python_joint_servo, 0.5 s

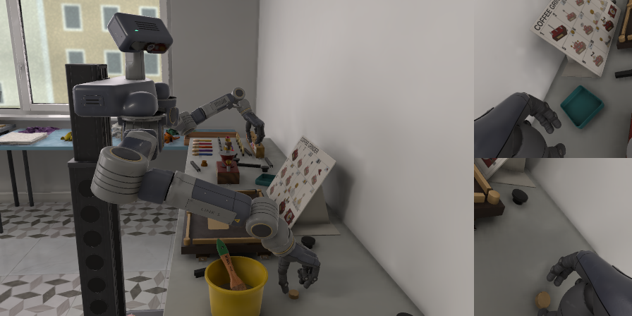R joints 86 87 -109 82 115 -39 -42, 466 -445 33, 0 1 -100, 92 40 1, 41, tips 15 19 125, 24 75 125, 6 75 125, -10 40 66, -21 39 60. L joints 71 76 -52 58 89 -94 -57, 493 501 181, 0 0 -100, -77 64 0, 21, tips 15 -29 124, 24 -65 126, 7 -65 126, -10 -40 66, -21 -39 60. Torso joints 530. Base. Camera 241 -1188 555, 10 96 -26, 100 -9 2
right.servo_j([1.503, 1.510, -1.903, 1.436, 2.006, -0.684, -0.735])
right.gripper.move(0.041)
right.move_thumb(0.015, 0.019, 0.125)
right.move_index(0.024, 0.075, 0.125)
right.move_middle(0.006, 0.075, 0.125)
right.move_ring(-0.010, 0.040, 0.066)
right.move_little(-0.021, 0.039, 0.060)
left.servo_j([1.241, 1.324, -0.913, 1.020, 1.553, -1.632, -0.992])
left.gripper.move(0.021)
left.move_thumb(0.015, -0.029, 0.124)
left.move_index(0.024, -0.065, 0.126)
left.move_middle(0.007, -0.065, 0.126)
left.move_ring(-0.010, -0.040, 0.066)
left.move_little(-0.021, -0.039, 0.060)
torso.move(0.530)
base.move(0.000, 0.000, 0.000)

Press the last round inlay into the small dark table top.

right.servo_j([1.498, 1.479, -1.926, 1.413, 2.007, -0.662, -0.764])
right.gripper.move(0.002)
right.move_thumb(0.017, 0.047, 0.119)
right.move_index(0.023, 0.057, 0.123)
right.move_middle(0.005, 0.057, 0.122)
right.move_ring(-0.010, 0.040, 0.064)
right.move_little(-0.021, 0.040, 0.058)
left.servo_j([1.241, 1.327, -0.912, 1.019, 1.554, -1.634, -0.990])
left.move_thumb(0.015, -0.029, 0.125)
left.move_index(0.023, -0.064, 0.126)
torso.move(0.528)
